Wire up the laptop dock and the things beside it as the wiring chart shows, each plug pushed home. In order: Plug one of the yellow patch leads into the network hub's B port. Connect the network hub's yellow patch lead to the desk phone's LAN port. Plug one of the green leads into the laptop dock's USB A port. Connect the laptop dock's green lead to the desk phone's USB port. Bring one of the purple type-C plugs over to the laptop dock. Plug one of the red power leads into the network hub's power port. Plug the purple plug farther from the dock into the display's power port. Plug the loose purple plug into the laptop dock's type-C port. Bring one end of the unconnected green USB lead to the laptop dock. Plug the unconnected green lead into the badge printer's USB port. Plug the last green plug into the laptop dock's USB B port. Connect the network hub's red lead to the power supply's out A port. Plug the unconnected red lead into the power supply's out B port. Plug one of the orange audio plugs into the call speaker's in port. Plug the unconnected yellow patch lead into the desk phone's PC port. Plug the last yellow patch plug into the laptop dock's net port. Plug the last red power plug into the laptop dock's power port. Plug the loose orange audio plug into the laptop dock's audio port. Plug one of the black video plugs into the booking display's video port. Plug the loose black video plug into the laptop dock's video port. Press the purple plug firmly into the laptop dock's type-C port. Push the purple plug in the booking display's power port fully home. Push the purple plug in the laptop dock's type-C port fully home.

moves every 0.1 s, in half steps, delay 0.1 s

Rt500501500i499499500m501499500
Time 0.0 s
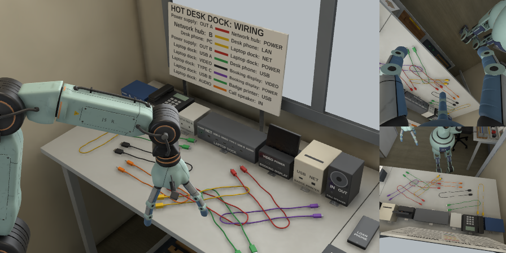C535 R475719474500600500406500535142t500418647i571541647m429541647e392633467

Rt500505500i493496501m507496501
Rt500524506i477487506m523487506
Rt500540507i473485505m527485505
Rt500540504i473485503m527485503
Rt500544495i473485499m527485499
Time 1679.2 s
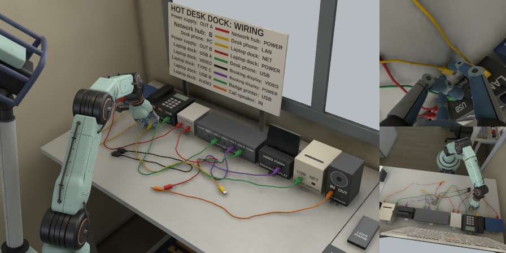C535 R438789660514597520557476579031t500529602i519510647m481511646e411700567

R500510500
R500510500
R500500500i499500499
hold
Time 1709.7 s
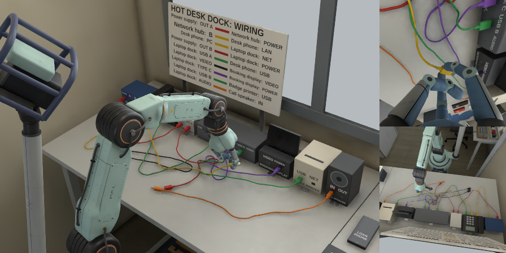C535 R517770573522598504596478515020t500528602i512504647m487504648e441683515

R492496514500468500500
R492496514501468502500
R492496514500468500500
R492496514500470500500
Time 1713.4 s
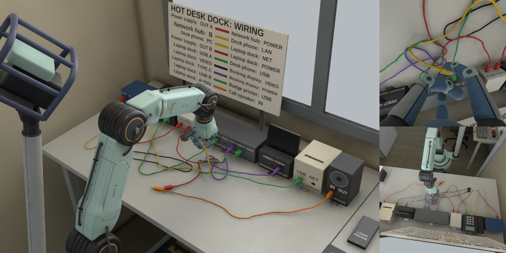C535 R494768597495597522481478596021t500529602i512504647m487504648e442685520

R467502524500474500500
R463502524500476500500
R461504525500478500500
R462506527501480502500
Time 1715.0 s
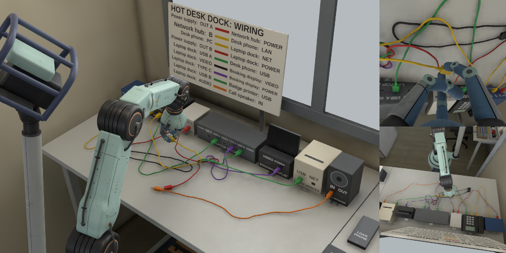C535 R466773616487598518441478578020t500529602i512503647m487504648e439689529

hold
hold
hold
hold
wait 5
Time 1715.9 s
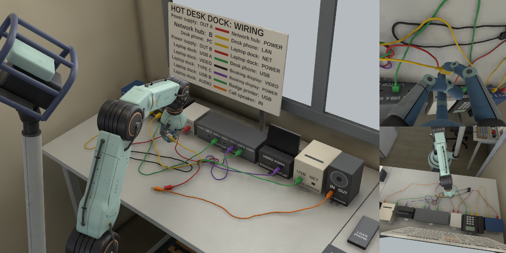C535 R466773616487597518441478578020t500529602i512503647m487504648e439689529

hold
hold
hold
hold
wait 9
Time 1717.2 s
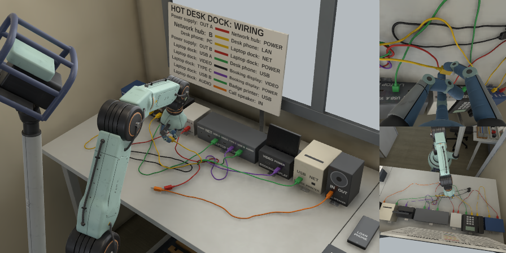C535 R466773616487597518441478578020t500529602i512503647m487504648e439689529

hold
hold
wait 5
R493502504500498500500
R485502511500496500500
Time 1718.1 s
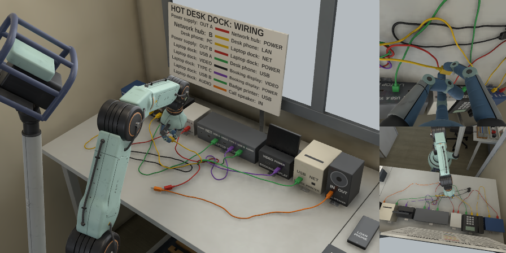C535 R466773616487597518441478578020t500529602i512503647m487504648e439689529

R482502513500496500500
R480502514500496500500
R479502515500496500500
R477502516500494500500
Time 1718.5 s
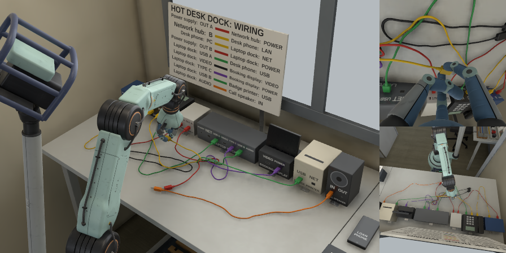C535 R462773619486598517438478576020t500528602i512503647m487504648e438689531

R477502516
R478502513501496502500
R481502511501496502500
R485502511
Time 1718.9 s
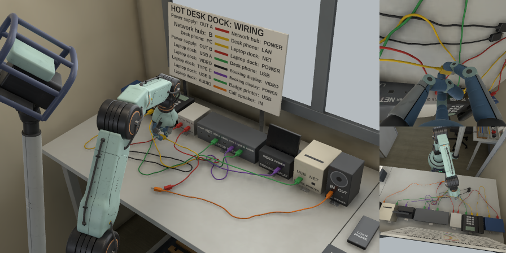C535 R457774622485597517436477573020t500529602i512503646m487504648e437690533

R492502507500498500500
R497500502
hold
hold
hold
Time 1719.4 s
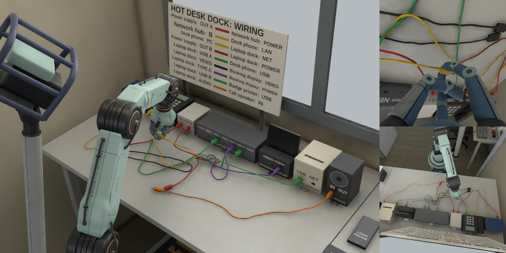C535 R455774623485597517435477572020t500529602i512503646m487504648e437691534

R503500498500508500500
R508500493500514500500
R508500491500518500500
R508500491500520500500
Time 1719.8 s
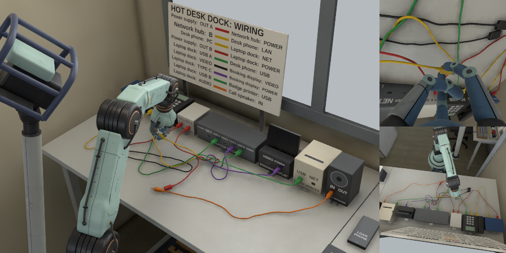C535 R456774623486597518439477576020t500528602i512503646m487504648e437690533

R510500489500522500500
R512500488500522500500
R511500487500524500500
R511500487500526500500
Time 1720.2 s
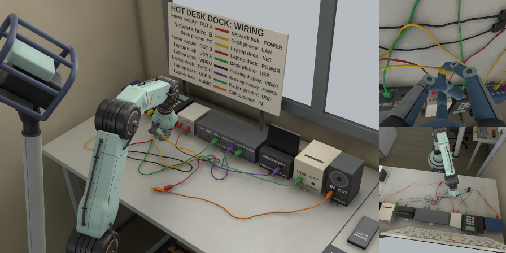C535 R458774620489597520452477585020t500529602i512503646m487504648e436688530

R512500488500526500500
R512500488500526500500
R510502489500528500500
R513502490500528500500
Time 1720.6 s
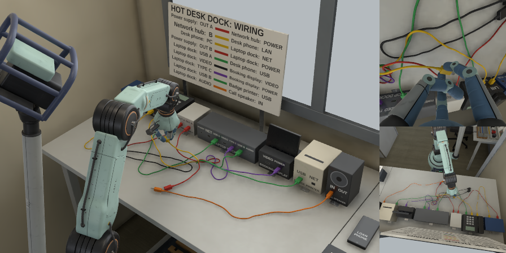C535 R461774618493597522470477593020t500528602i512503646m487504648e436686527

R513500490500530500500
R513500490500530500500
R513500490500528500500
R514502492500528500500
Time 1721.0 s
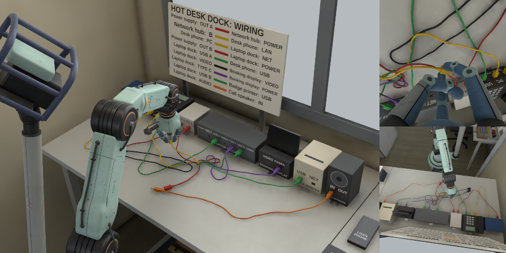C535 R464774615498597523492477597020t500529602i512503646m487504648e435685525

R515502494500528500500
R515502494499528498500
R515500494500528500500
R514500496500530500500
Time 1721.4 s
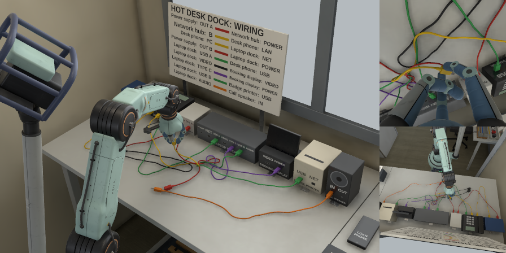C535 R467775614503597522513477597020t500529602i512503646m487504648e435685524

R517502497500532500500
R517504497500532500500
R516502495500534500500
R518502494500536500500
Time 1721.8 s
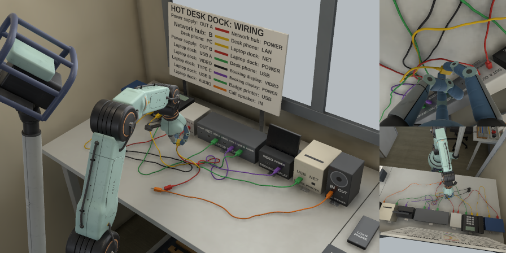C535 R471775613508597521535477591020t500528602i512503646m487504648e435685524

R519504496500538500500
R520504495500540500500
R522502494500542500500
R522502494500544500500
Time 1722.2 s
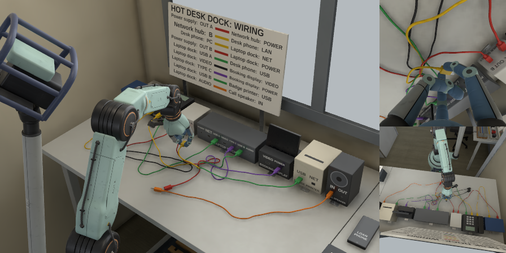C535 R475776612513597518560478577020t500529602i512503646m487504648e436685525

R523504496499542498500
R525504495499538498500
R526502497500530500500
R527500498500522500500
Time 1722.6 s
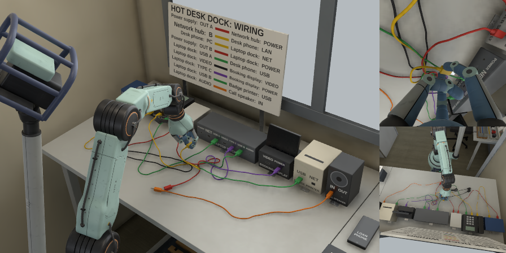C535 R481776610519597512581477554020t500528602i512503646m487504648e437687527

R529500502
R529498502500498500500
R528496504500488500500
R527494507500480500500
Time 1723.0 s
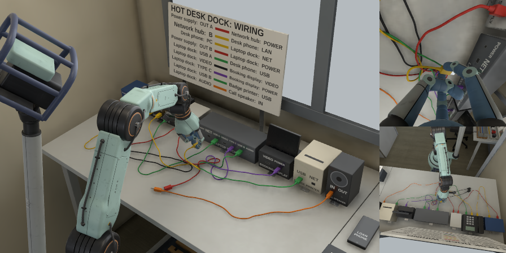C535 R487776610519598511585478547020t500529602i512503646m487504648e439689529

R527494510500476500500
R527494510502474499500
R527494510502474499500
R524494509500474500500
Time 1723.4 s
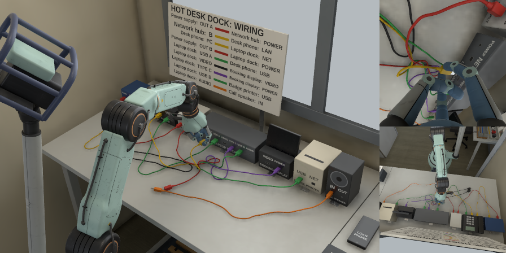C535 R493775612517597514576478561020t500529602i512503646m487504648e442690530

R522496510499478498500
R519496510500482500500
R512496505500488500500
hold
